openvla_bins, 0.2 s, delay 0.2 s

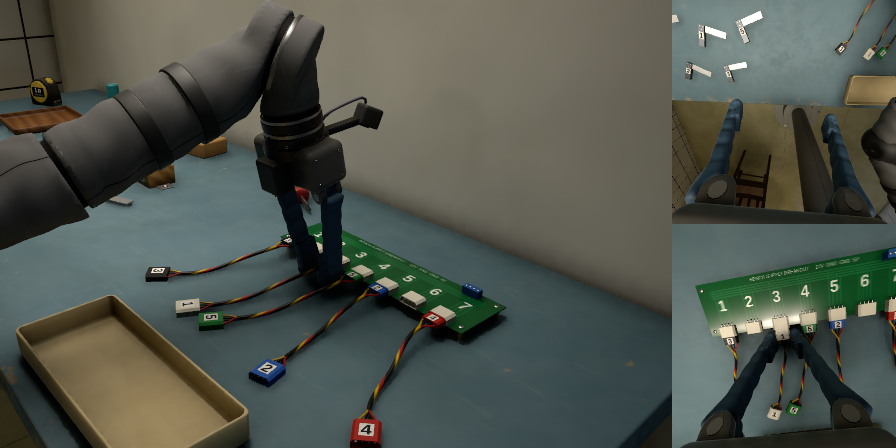R -19 48 723, 14 85 51, 66 30 -69, 19. L -407 -191 689, 0 91 40, 56 34 -76, 124. Camera 359, 0 -91 -40

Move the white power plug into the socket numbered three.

130 127 129 128 128 128 0 128 128 128 128 128 128 255
